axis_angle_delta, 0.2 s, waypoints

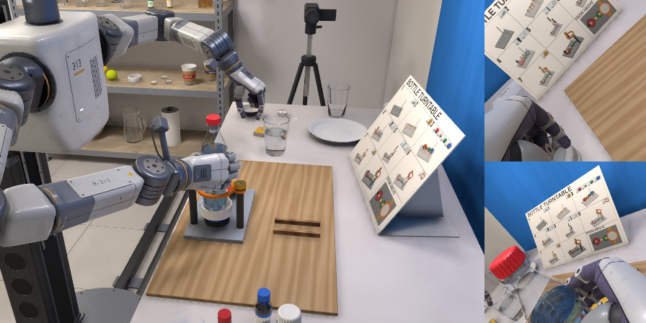R 436 -71 201, -10 94 -32, 99 10 0, 50, tips 13 15 124, 21 79 125, 4 80 126, -12 80 122, -28 76 109. L 470 308 152, 0 0 -100, -99 14 0, 14, tips 15 -26 124, 15 -68 126, 6 -43 74, -9 -40 66, -21 -39 59. Camera 632 -1004 689, -13 88 -46, 99 14 0

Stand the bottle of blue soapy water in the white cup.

right position: 0.0 0.0 0.0; rotation: -0.11 0.99 0.00 0.1; gripper: 4.9; thumb: 0.0 -0.2 0.0; index: 0.0 0.2 0.0; middle: 0.0 0.2 0.0; ring: 0.0 0.2 0.0; little: 0.0 0.1 0.0
left position: 0.0 0.0 0.0; gripper: 1.4; thumb: 0.0 -0.1 0.0; index: 0.0 0.0 0.0; middle: 0.0 0.0 -0.1; ring: 0.0 0.0 0.0; little: 0.0 0.0 0.0
